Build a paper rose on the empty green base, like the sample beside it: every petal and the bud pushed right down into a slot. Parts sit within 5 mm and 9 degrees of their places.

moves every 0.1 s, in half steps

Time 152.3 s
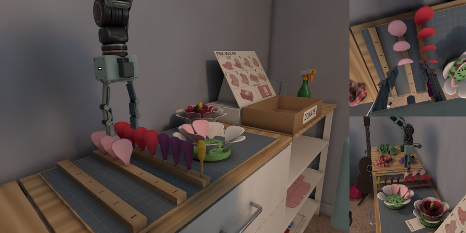C514 R463542398500600500566500575066e512425343

R478512498502512501500
R493508500
hold
hold
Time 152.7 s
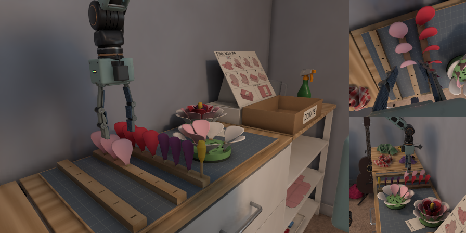C514 R460544397500600500570500571066e510427342

hold
hold
R502520501500500500510
R502542501
R503550499
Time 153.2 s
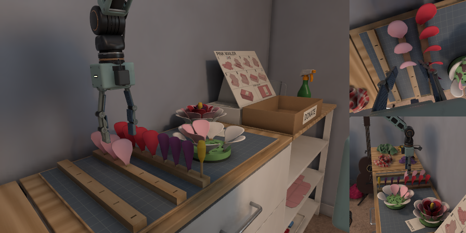C514 R461548398500600500570500571073e509429343

R501540498
R500522500
hold
hold
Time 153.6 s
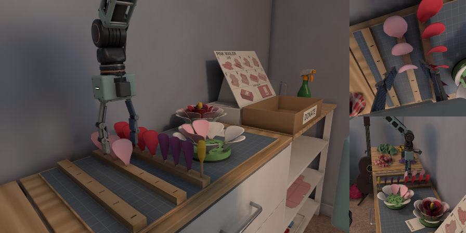C514 R461554398500600500570500571076e507432345

hold
R500500500500500500476
hold
hold
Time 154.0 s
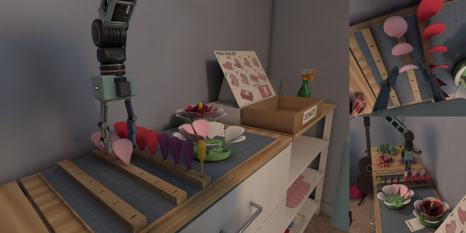C514 R461554398500600500570500571063e507431345

hold
hold
hold
R501502498500500500494
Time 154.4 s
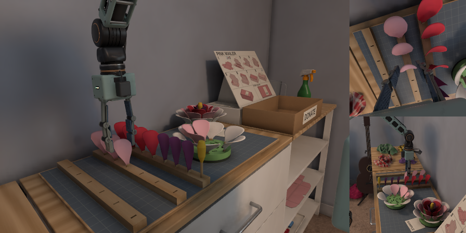C514 R461554398500600500570500571054e507431345

hold
hold
R500502500
R500500500
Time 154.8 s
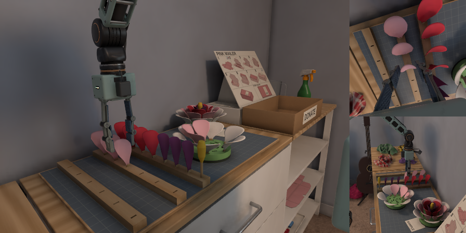C514 R461554398500600500570500571051e507431345

R500498500
hold
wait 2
R500498500
R500496500
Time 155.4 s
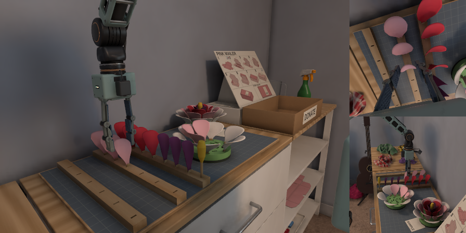C514 R461553398500600500570500571051e507431344

hold
hold
hold
R500480500
R500456500500496500500
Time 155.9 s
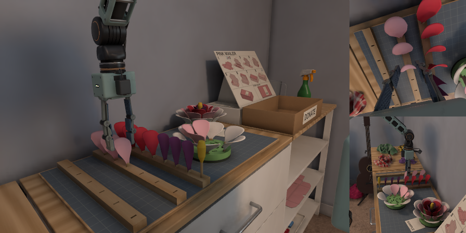C514 R461551398500600500570500571051e508430344

R507426500500480500500
R519408500500462500500
R537408502499444502500
R554424504499430502500
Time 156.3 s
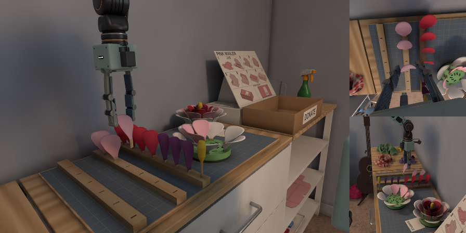C514 R463536397499600501555500584051e517419342

R566446505500424500500
R571462505500420500500
R573478504498420499500
R573488504498420499500
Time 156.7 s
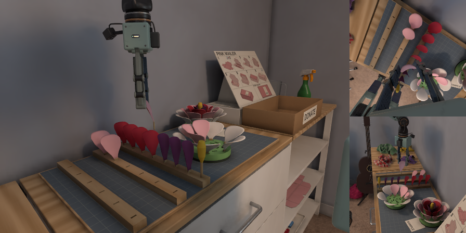C514 R480524399498600501493499600051e531409343

R575496505497416501500
R573498504499416502500
R572500503499420502500e545482500
R574500503500418500500
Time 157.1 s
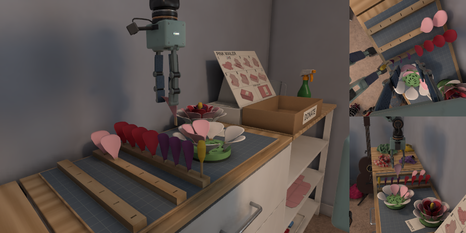C514 R496524400498600499436499577051e543404344

R575502505498418499500
R578504505498418499500
R581510504497418501500
R583518504497420501500
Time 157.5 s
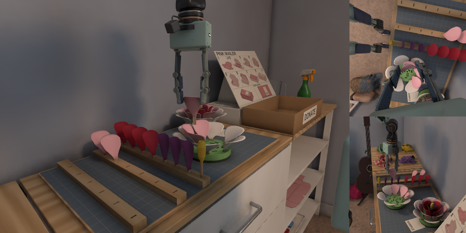C514 R513525401499600498404499526051e553401345

R582536505498424499500
R576556504500430500500
R551570502500452500500
R525570502500474500500e507526548
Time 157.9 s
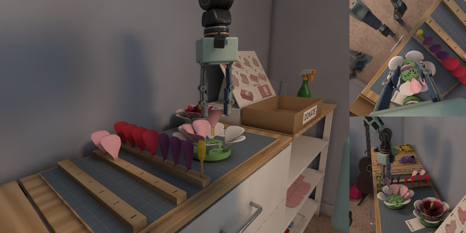C514 R528536402500600497402499478051e559403351

R506552502e507522540
R503530499e506514523
R501512498
hold
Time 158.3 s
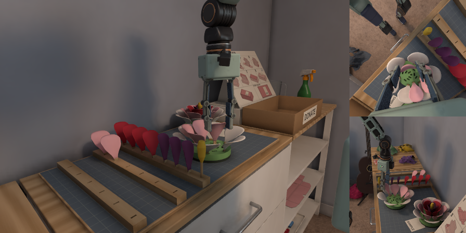C514 R529544402500600497403500474051e560406357

hold
hold
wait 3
R502508508
R503514514
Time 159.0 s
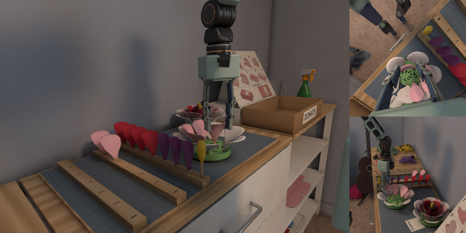C514 R530545403500600497403500474051e560407358

R501514510e509512520
R499510502e512508515
R501508498
R500508500
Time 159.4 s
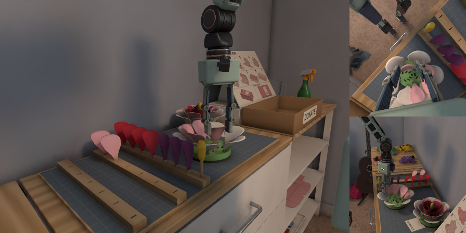C514 R530547403500600497403500475051e561409361

R500510500
R500514500
R502520494508500503500
R502524489515500503500
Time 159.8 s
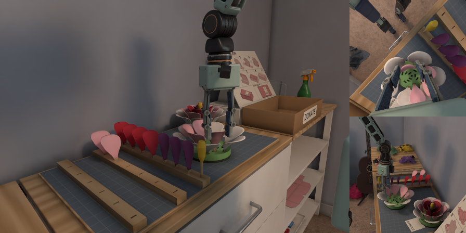C514 R530551403499600501403500475051e560409362

R501516491512500503500
R499506497
hold
hold
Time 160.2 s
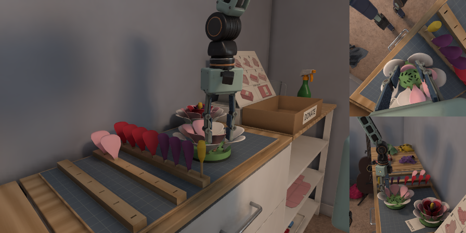C514 R530552402498600505403499475051e559409360

R500500500500500500515
hold
hold
hold
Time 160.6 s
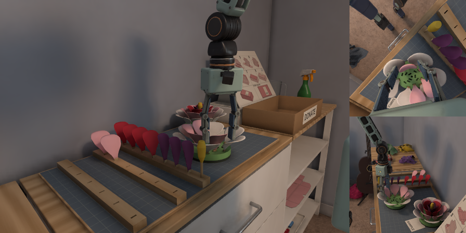C514 R530552402498600505403499475066e559409360

R500498500
R502480494
R497462491500504500500
R470452495498526499500
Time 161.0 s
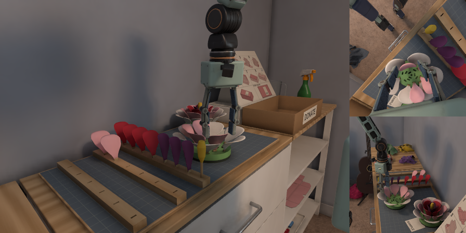C514 R529547401498600505402499478066e560406357

R437456502498552499500
R415472510498568499500
R411488509498576499500
R413498510498582499500
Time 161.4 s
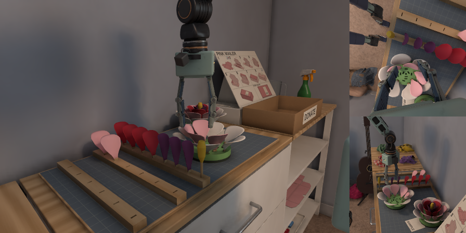C514 R511541402501600503404500529066e550406354

R416500508500584500500
R419500507500584500500
R424500508500582500500
R425500509501584503500e438528489
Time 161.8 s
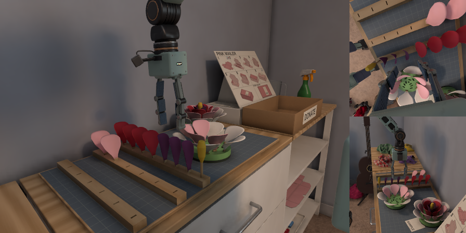C514 R494541404502600501440500580066e536412353

R426500507501586503500e441528488
R425500506502584501500
R424500508502584501500
R422502507501582503500
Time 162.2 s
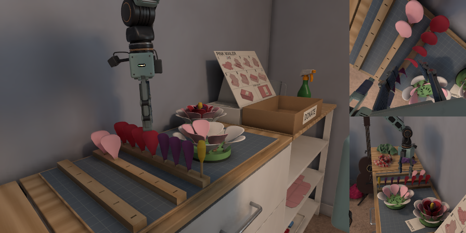C514 R477541405502600500499500600066e523419351

R421500508501582503500
R415502510502582501500
R408504510502578501500
R414506509502566501500
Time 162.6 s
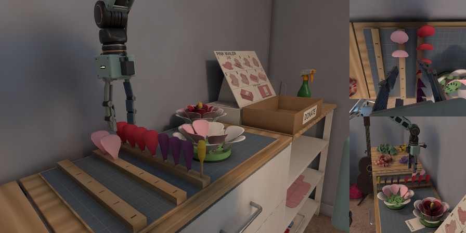C514 R458542407501600500555500584066e511430349

R428506508502548501500
R453510506502530501500
R475512503501514503500
hold
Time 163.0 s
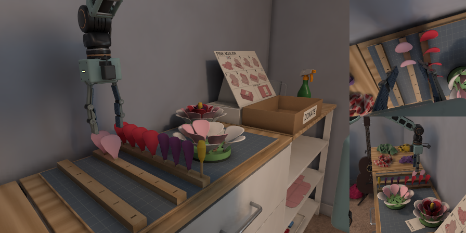C514 R449544408500600500570500571066e505439350

R499500502
hold
hold
hold
R502522501500500500510
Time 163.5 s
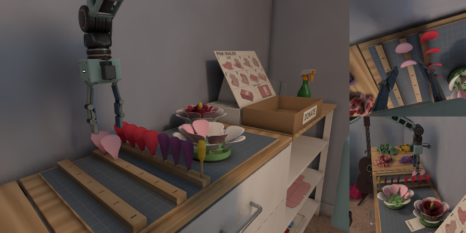C514 R449544408500600500570500571066e505439350

R502542501
R502550501
R500540500
R501522498
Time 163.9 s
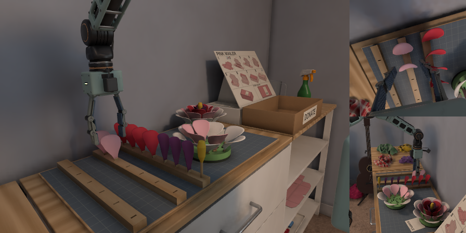C514 R450552408500600500570500571076e504443351

R500508500
R500500500
hold
R500500500500500500476
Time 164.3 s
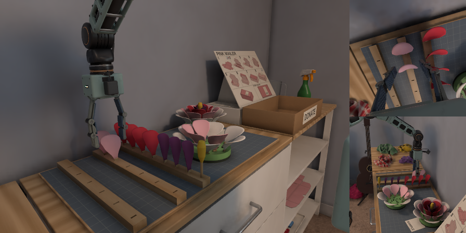C514 R450554408500600500570500571076e504444352

hold
hold
hold
hold
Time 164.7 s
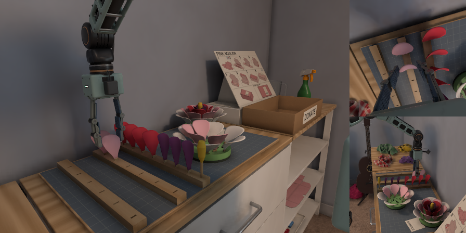C514 R450554408500600500570500571057e504444352

R500500500
hold
R500498500
R500496500
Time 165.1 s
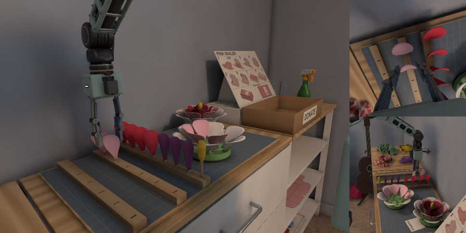C514 R450553408500600500570500571053e504444352

hold
hold
hold
R500480500
R502456501500502500500
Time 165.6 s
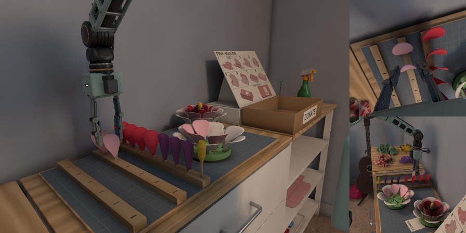C514 R450553408500600500570500571053e504443351

R509426501500516500500
R523408501500530500500
R547410501500546500500e525436469
R571426505501560498500
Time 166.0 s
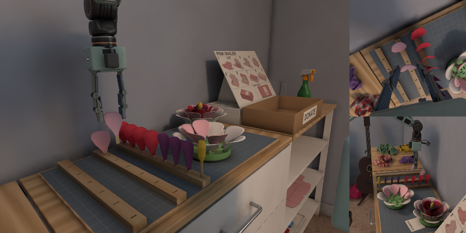C514 R453536409499600500580501560053e509431347

R587448506501570498500
R593468507500572500500
R594486506500574500500
R591494506501574498500
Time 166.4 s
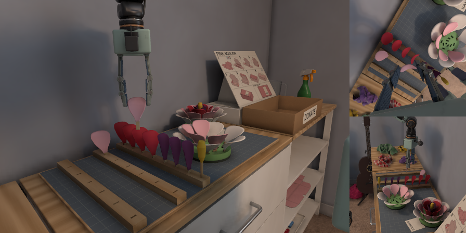C514 R475526410499600501600501505053e516419341

R588498504499576497500
R588500507499576497500
R587502506501576498500
R585500505501576498500
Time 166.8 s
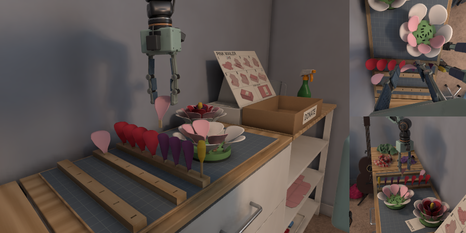C514 R491526411500600501590501456053e520414338

R588498504501576498500
R587500506499574497500e503494492
R589500505499574497500
R589502505499572497500
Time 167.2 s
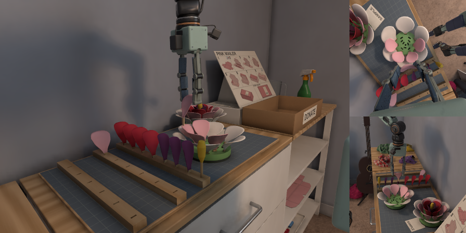C514 R513526412501600501545500411053e522412337

R596506507502572497500
R600514507500570496500
R597530505499564497500
R589548505500556500500
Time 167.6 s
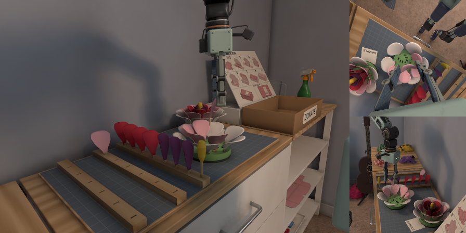C514 R534529414503600500494500400053e523413340

R563562505501540498500
R532564502501520498500
R510550499501508498500
R503528499
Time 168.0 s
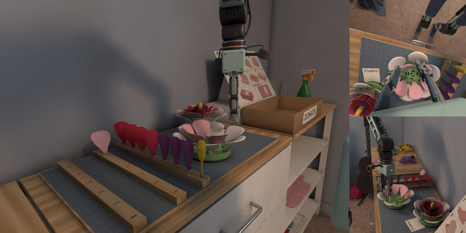C514 R543541415503600500474500403053e522418348

R500512500
R497504501500498500500
hold
hold
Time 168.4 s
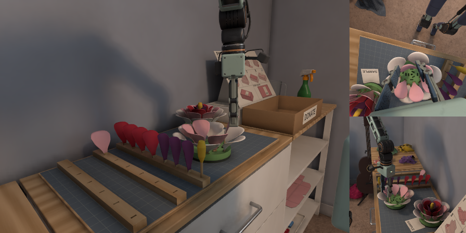C514 R543544415503600500475501403053e522419349

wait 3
R493508503
R490516505
R491518503
R497512501
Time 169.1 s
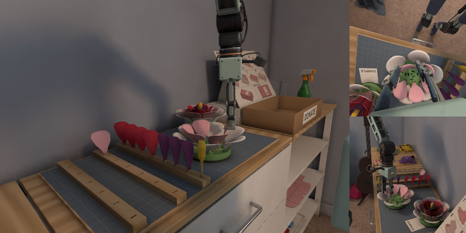C514 R541546415503600500475501403053e520421350

R501508498
R503508499
R501510498
R501514498
